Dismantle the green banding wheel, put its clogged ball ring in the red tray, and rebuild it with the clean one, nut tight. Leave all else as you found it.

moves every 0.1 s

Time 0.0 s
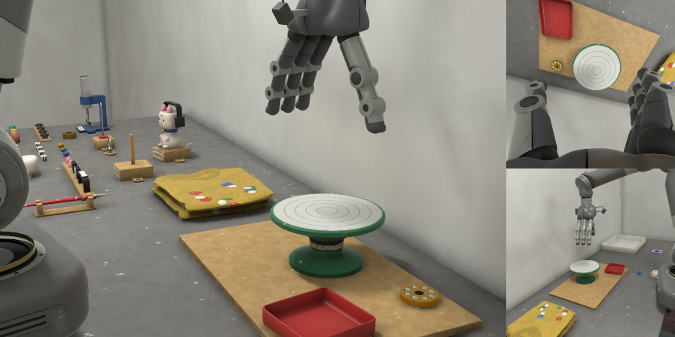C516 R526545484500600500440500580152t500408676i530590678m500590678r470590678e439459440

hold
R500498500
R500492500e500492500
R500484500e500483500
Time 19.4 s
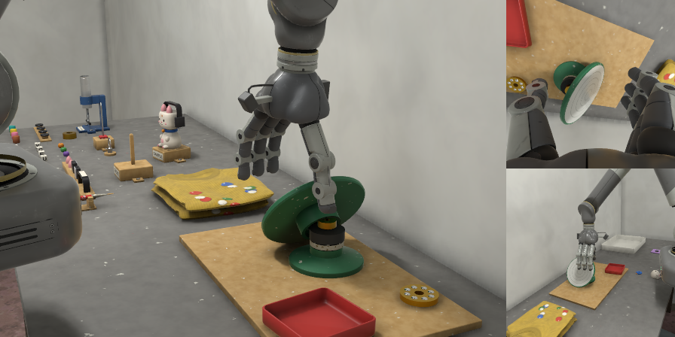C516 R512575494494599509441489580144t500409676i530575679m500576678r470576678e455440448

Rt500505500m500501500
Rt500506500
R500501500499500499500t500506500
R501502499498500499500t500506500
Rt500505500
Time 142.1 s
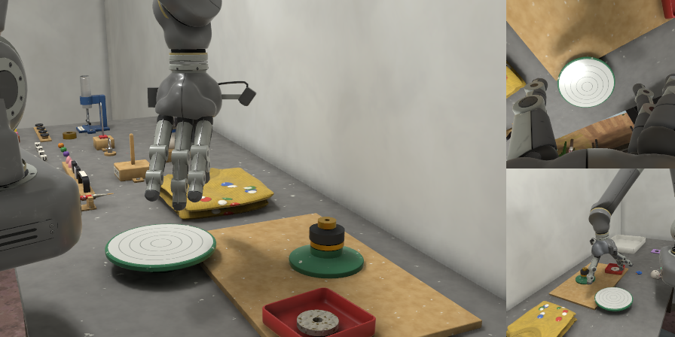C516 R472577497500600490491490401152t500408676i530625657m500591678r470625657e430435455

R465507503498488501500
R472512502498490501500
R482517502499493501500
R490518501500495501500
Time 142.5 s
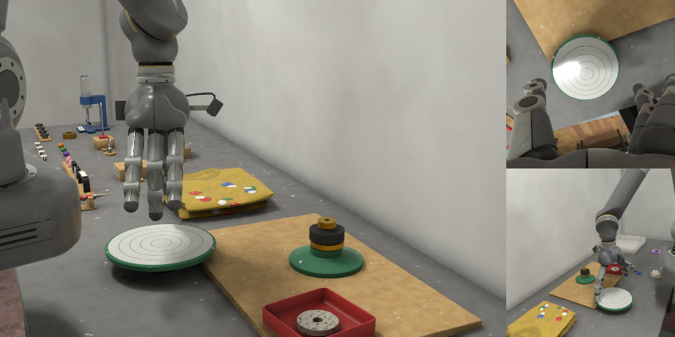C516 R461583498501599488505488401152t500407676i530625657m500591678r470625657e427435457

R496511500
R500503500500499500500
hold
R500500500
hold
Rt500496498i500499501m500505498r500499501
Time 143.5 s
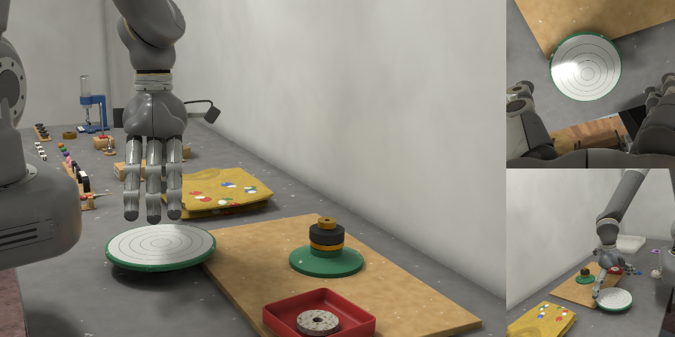C516 R461585498501599488507488401152t500387662i530620660m500611666r470622659e428436459

Rt500491491r500497501
Rt500496496
hold
R500502500
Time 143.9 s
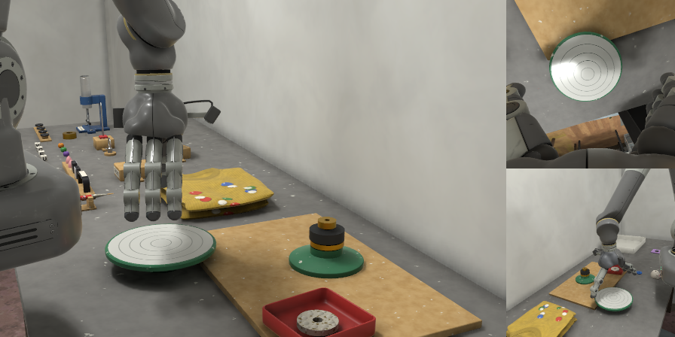C516 R461585498501599488507488401152t500381655i530619660m500618660r470619660e428436459

R500514498
R500526496
R501532497
R501532499
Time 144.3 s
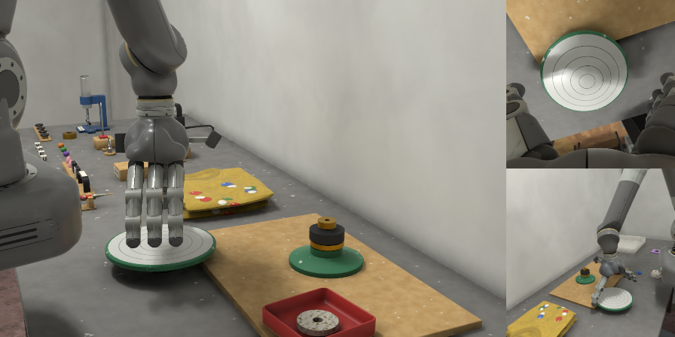C516 R461595497501599488507488401152t500380655i530619660m500618660r470619660e431440468

R500527499
R500521499
R500512499
hold
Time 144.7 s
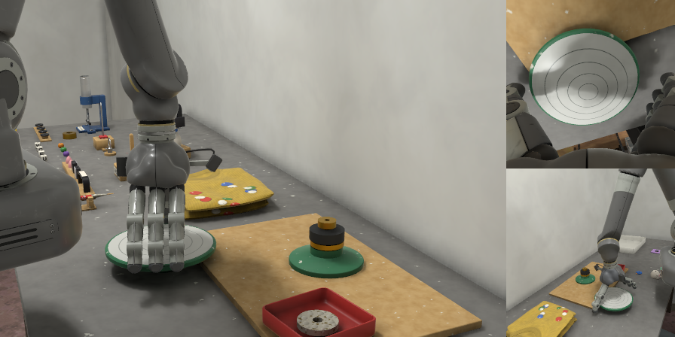C516 R461605497501599488507488401152t500380655i530619660m500618660r470619660e435445477

hold
hold
Rt500504504i500495502m500495502r500495502
R499500501t500505505i500494503m500494503r500494503
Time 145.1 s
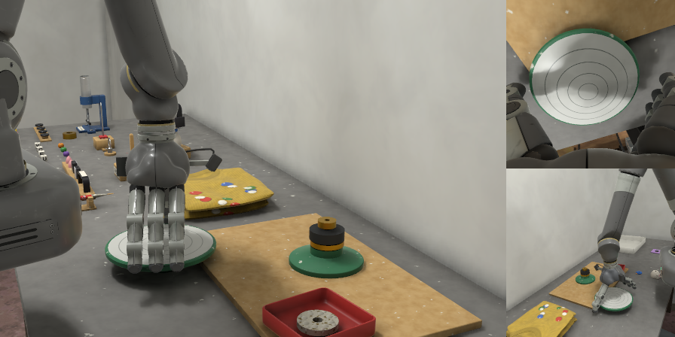C516 R461605497501599488507488401152t500381656i530617661m500617661r470617661e435445477

Ri500494503m500494503r500494503
Rt500505504i500495504m500495504r500495504
Rt500505504i500495504m500495504r500495504
Rt500505504i500496503m500495504
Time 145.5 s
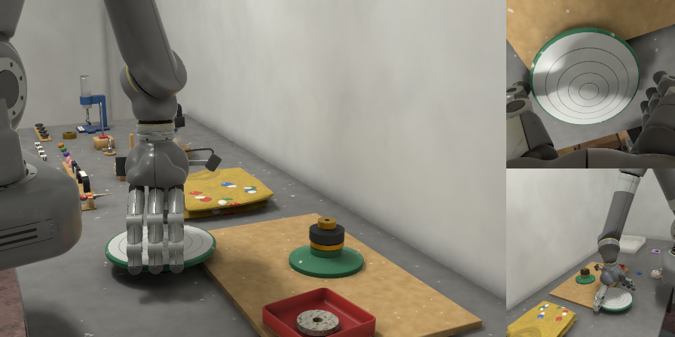C516 R461605497501599488507488401152t500386661i530610665m500610666r470610665e435445477

Ri500493505m500494505r500494505
Rt500504503m500494504r500494504
Rt500504503i500494504m500494504r500494504
Rt500503503i500495504m500494504r500493504
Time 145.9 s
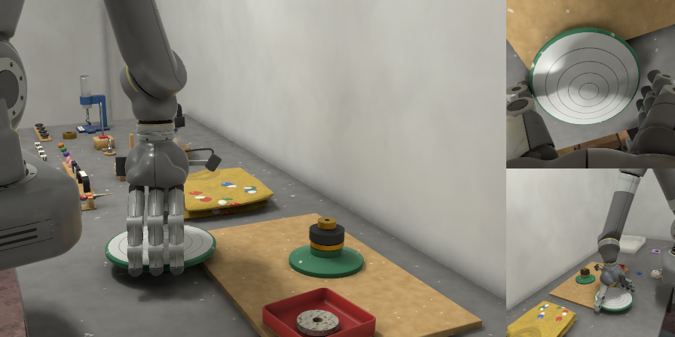C516 R461605497501599488507488401152t500391664i530604670m500603670r470603670e435445477

Rt500503502i500495503m500495503
Rt500504503i500495503m500495503r500496503
Rt500499499i500494503m500495503r500496502
Ri500496503r500496503
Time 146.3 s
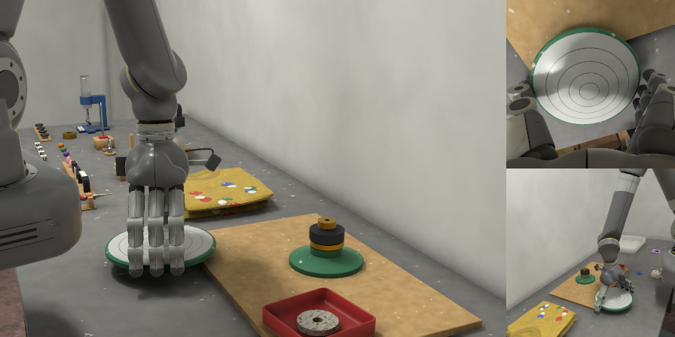C516 R461605497501599488507488401152t500392666i530597674m500597674r470597674e435445477

Ri500496503m500496503r500496503
Ri500496502m500501499r500497502
Ri500494503r500494503
Ri500494502r500494502
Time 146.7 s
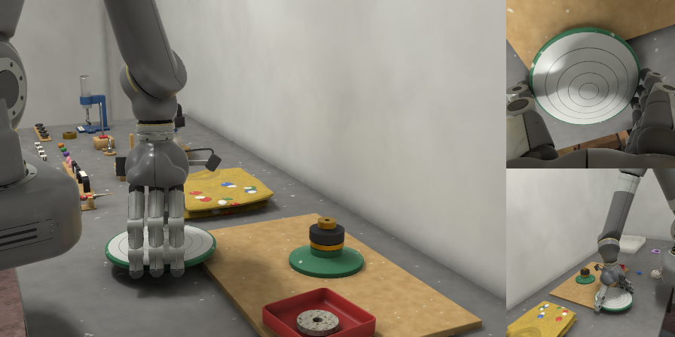C516 R461605497501599488507488401152t500391665i530592677m500597674r470593677e435445477

Rt500499500
Ri500501500r500501500
Rt500508505i500496502m500496502r500496502
Rt500519509i500490504m500490504r500490504
Rt500525511i500485505m500486505r500485505
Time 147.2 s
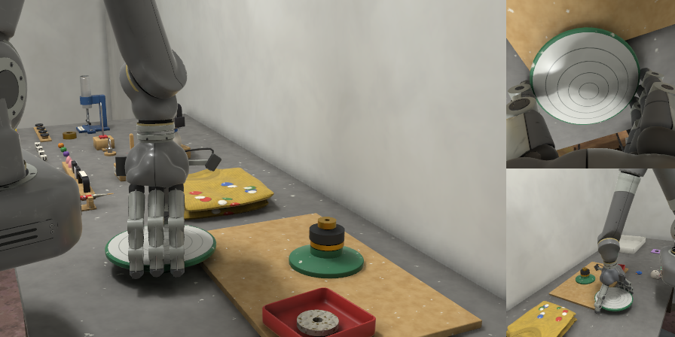C516 R461605497501599488507488401152t500394667i530591677m500596675r470591678e435445477

Ri500485505m500487505r500485505
Rt500521509i500483505m500486505r500483505
R500500499
Rt500520509
Ri500485505m500487505r500485505
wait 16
R500499500
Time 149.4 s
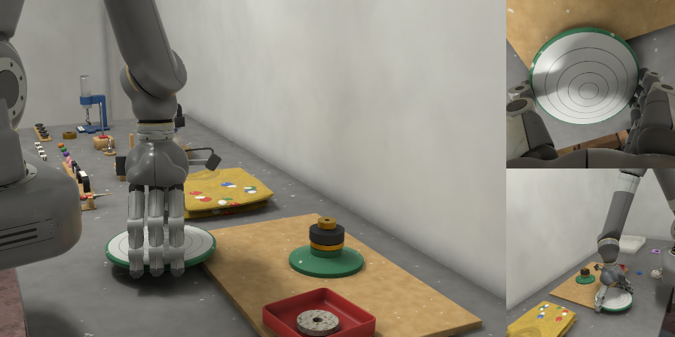C516 R461604497501599488507487401152t500395667i530590678m500594675r470590678e434445477

hold
R500498500
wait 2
R500494500t500520509i500484505r500484505
R500489500
